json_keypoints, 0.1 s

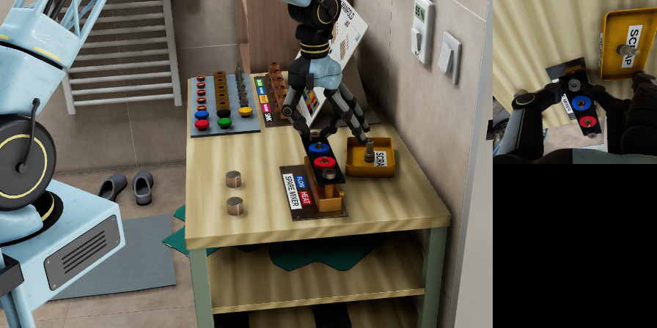R 747 -133 107, 1 0 -100, 33 -94 0, 21, tips 0 -24 175, 30 106 171, 0 20 177, -30 108 170. Camera -374 -780 724, 70 53 -47, 58 -82 -6
{"arm": {"points": [746.2, -133.5, 227.3, 740.0, -114.0, 107.3, 753.6, -152.5, 107.2], "thumb": [0.0, -23.8, 175.1], "index": [30.3, 106.4, 170.7], "middle": [0.0, 20.3, 177.2], "ring": [-30.3, 108.4, 169.6]}}

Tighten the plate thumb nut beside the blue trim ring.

{"arm": {"points": [746.4, -133.5, 226.2, 739.9, -113.1, 106.2, 754.2, -153.5, 106.2], "thumb": [0.0, -24.6, 175.1], "index": [30.3, 104.0, 172.4], "middle": [0.0, 21.0, 177.0], "ring": [-30.3, 105.1, 171.8]}}
